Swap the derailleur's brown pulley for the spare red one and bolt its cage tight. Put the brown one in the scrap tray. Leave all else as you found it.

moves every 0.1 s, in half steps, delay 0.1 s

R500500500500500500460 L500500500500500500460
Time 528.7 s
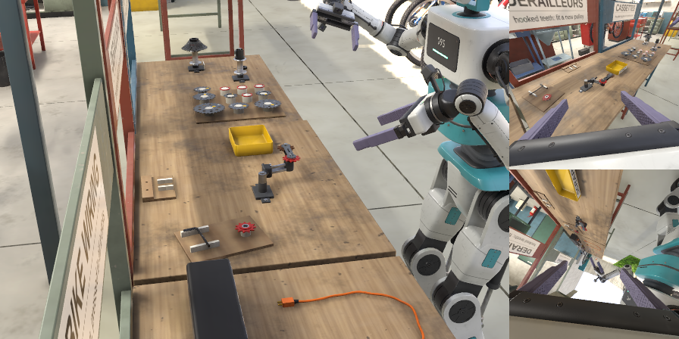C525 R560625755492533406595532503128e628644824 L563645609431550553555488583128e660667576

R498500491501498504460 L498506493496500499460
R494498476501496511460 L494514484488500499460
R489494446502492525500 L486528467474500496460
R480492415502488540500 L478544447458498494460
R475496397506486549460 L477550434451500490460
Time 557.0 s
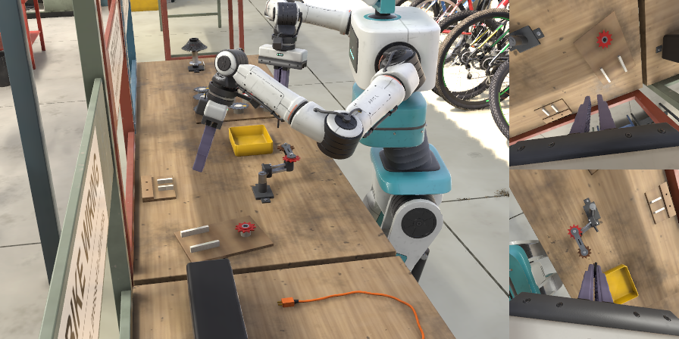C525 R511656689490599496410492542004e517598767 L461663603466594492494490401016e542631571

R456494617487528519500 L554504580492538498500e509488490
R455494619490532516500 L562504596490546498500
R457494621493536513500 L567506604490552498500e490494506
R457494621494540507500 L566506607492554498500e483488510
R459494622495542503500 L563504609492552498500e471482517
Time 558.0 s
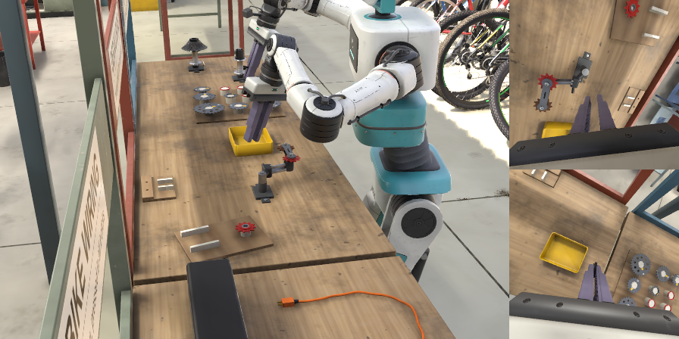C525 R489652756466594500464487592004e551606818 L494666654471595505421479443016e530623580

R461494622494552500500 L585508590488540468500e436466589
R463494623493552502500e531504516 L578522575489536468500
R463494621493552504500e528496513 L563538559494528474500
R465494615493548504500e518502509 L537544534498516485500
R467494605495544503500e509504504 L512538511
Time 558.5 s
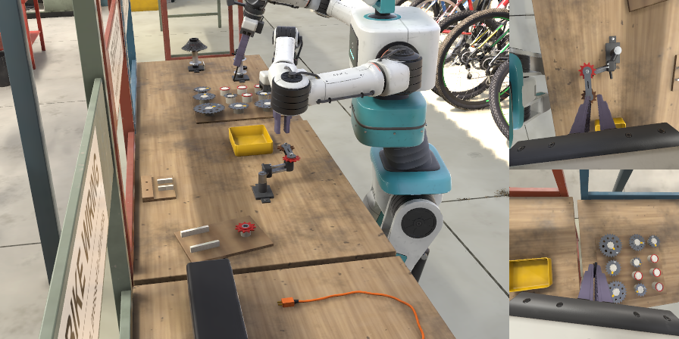C525 R479651790468594509512495599004e561608824 L516671676498600500403498477016e516617601

R474496578497534503500 L500522502
R484498547499522504500
R493498521
hold
hold
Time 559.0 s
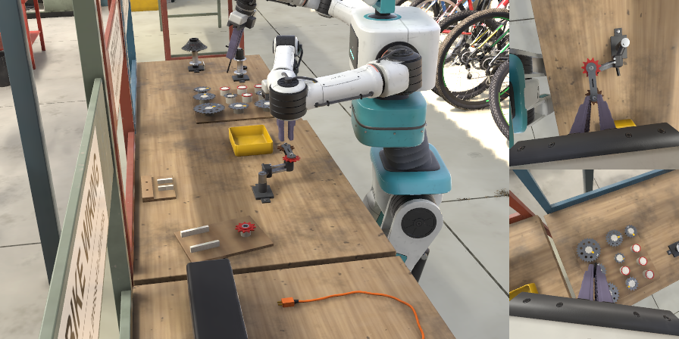C525 R474650808469594514539499592004e562608824 L517676677500600500402500479016e515620603

R500500498
hold
hold
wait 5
L500510500500506500500
L500520500500510500500
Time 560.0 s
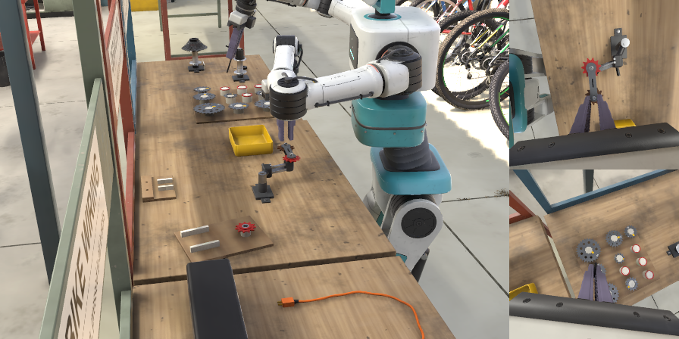C525 R474650808469594514538498592004e562608824 L517676677500600500402500479016e515620603

L500520500
L500516500500502500500
hold
hold
hold
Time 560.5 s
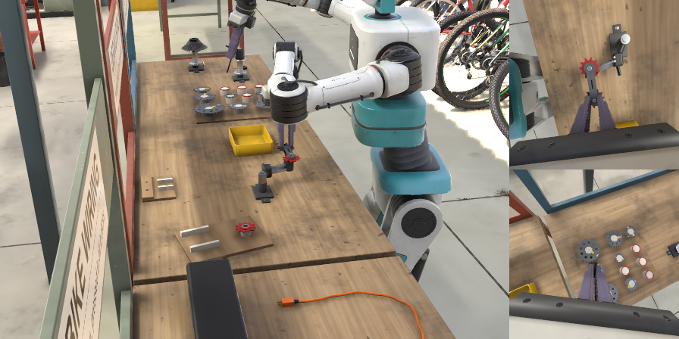C525 R474650808469594514538498592004e562608824 L517681677500600500401500484016e516623602

L500500500500500500484
hold
hold
hold
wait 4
L500500500500450500500
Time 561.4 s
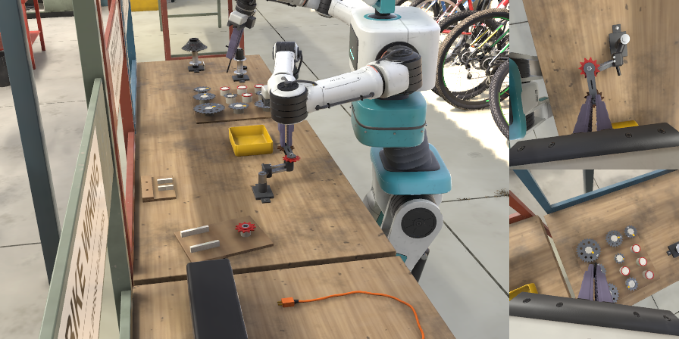C525 R474650808469594514538498592004e562608824 L517681677500600500401500484009e516623602

L500500500500402500500
L500500500500384500500
L500500500500382500500
L500500500500382500500
L500500500500384500500
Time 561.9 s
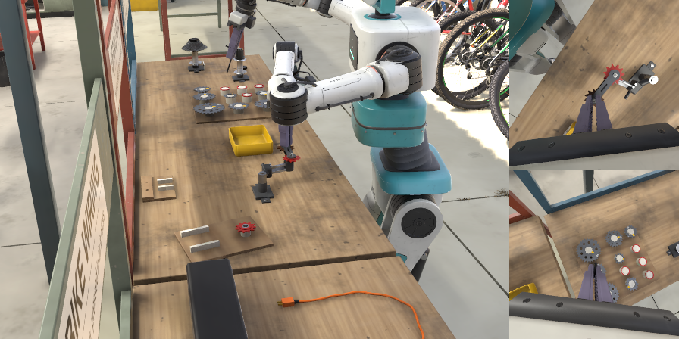C525 R474650808469594514538498592004e562608824 L517680677500600500453500412009e516624603

L500500500500384500500
L500500500500382500500
L500500500500382500500
L500500500500382500500
L500500500500382500500
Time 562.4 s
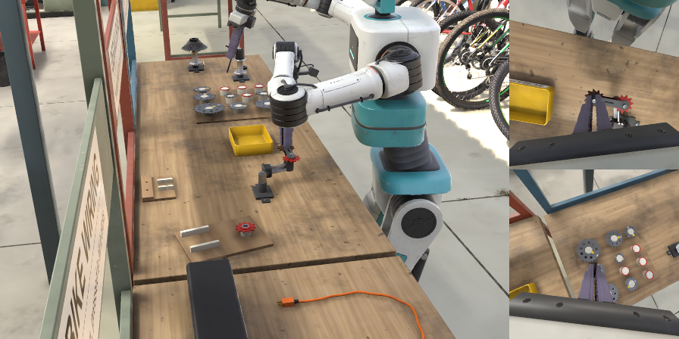C525 R474650808469594514538498592004e562608824 L517680677500600500558500419009e516625603

L500500500500384500500
L500500498500384500500e500484494
L500500498500382500500
L500500498500382500500e500488500
L500500498500382500500
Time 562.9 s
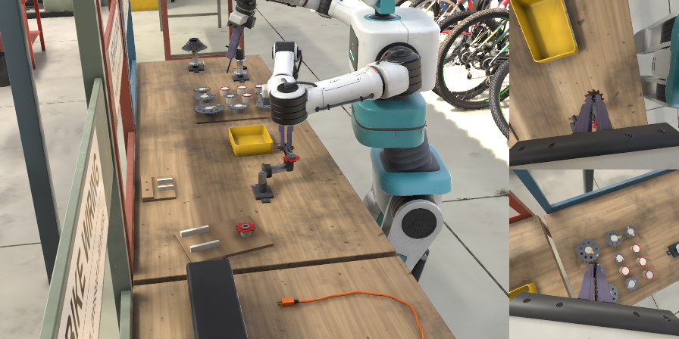C525 R474650808469594514538498592004e562609824 L517680677500600500599500516009e516624603

L500500498500382500500
L500500498500384500500
L500500498500384500500
L502500499500382500500
L502500499500382500500
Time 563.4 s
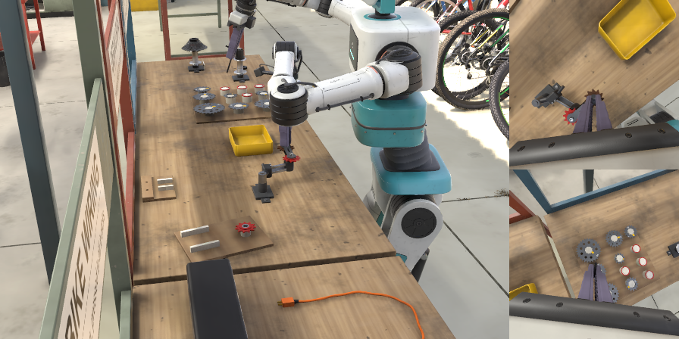C525 R474650808469594514538498592004e562608824 L517680677500600500530500595009e516624603

L502500499500382498500
L502500499500384498500
L502500500500384498500e500498502
L502500500498382500500
L502500500500390500510
